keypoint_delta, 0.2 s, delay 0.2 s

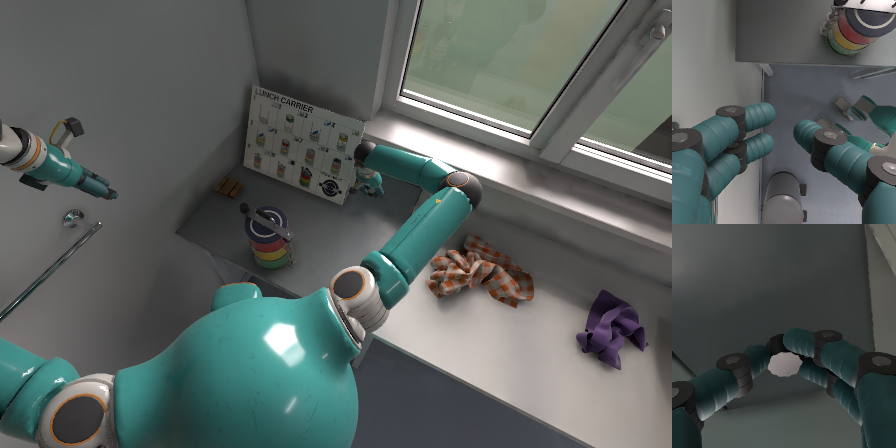R 150 911 709, 17 96 21, -74 -1 67, 13, tips 0 -18 145, 12 8 145, -12 18 147. L -426 524 397, 12 95 29, 89 3 -46, 12, tips 0 15 145, 12 -14 147, -12 -14 147. Base. Camera 997, 3 85 53, 100 -4 0

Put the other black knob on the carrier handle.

R456460452492503484521503473t500511496i500495498m500487495 L500500500496499502504499498t500500500i500500500m500500500 B500500500
